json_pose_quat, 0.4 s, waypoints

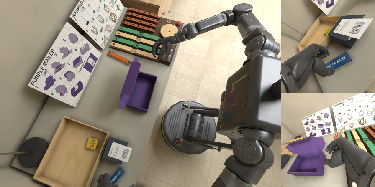R 459 -208 171, 20 82 -54, 97 -23 1, 26, tips 15 27 124, 21 67 125, 4 68 125, -13 68 121, -28 70 109. L 494 533 59, 0 0 -100, -91 42 0, 54, tips 15 -13 124, 21 -81 125, 4 -81 125, -12 -81 122, -28 -83 109. Base. Camera 400 316 999, 9 -30 -95, -95 -30 0
{"right": {"position": [0.459, -0.208, 0.171], "rotation": [0.294, -0.689, -0.546, -0.377], "gripper": 0.026, "thumb": [0.015, 0.027, 0.124], "index": [0.021, 0.067, 0.125], "middle": [0.004, 0.068, 0.125], "ring": [-0.013, 0.068, 0.121], "little": [-0.028, 0.070, 0.109]}, "left": {"position": [0.494, 0.533, 0.059], "rotation": [0.001, -0.537, 0.844, 0.002], "gripper": 0.054, "thumb": [0.015, -0.013, 0.124], "index": [0.021, -0.081, 0.125], "middle": [0.004, -0.081, 0.125], "ring": [-0.012, -0.081, 0.122], "little": [-0.028, -0.083, 0.109]}, "base": [0.000, 0.000, 0.000]}

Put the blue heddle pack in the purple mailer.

{"right": {"position": [0.459, -0.208, 0.170], "middle": [0.004, 0.068, 0.126]}, "left": {"position": [0.494, 0.534, 0.013], "gripper": 0.052, "index": [0.021, -0.080, 0.125], "middle": [0.004, -0.080, 0.125]}}
